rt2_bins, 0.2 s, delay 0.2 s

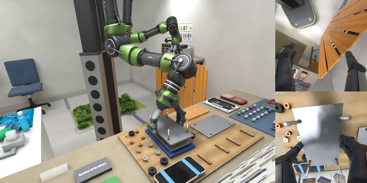R 351 -446 68, 0 0 -100, 78 63 0, 95, tips 0 -56 145, 12 56 147, -12 56 147. L 372 260 210, 1 0 -100, 38 92 0, 126, tips 0 75 145, 12 -74 147, -12 -74 147. Base. Camera 377 -976 429, -23 90 -37, 97 22 -7

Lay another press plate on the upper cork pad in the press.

0 128 128 128 128 128 128 43 128 124 128 128 132 128 128 132 128 128 128 128 128 128 128 0 128 128 128 128 128 128 128 128 128 128 128 128
